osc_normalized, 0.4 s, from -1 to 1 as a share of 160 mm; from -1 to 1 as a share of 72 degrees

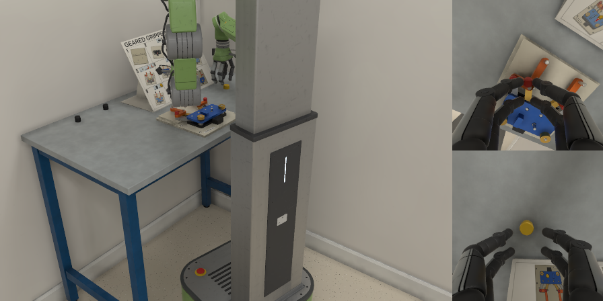R 515 -292 42, 0 0 -100, -34 94 0, 48, tips 18 -32 147, 18 32 147, -18 31 146, -18 -31 147. L 339 50 76, 1 1 -100, 66 -75 0, 13, tips 19 15 146, 18 -14 146, -18 -13 145, -18 13 145. Base. Camera -1074 956 776, 69 -55 -48, -62 -78 -1

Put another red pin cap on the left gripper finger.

[0.000, 0.000, 0.000, 0.000, 0.000, 0.000, 0.24, 0.000, 0.000, 0.000, 0.000, 0.000, 0.000, 0.000, 0.000, 0.000, 0.000, 0.000, 0.000, -0.072, -0.084, -0.035, 0.003, -0.003, 0.019, 0.84, 0.000, 0.000, 0.000, 0.000, 0.000, 0.000, 0.000, 0.000, 0.000, 0.000, 0.000, 0.000, 0.000, 0.000, 0.000]
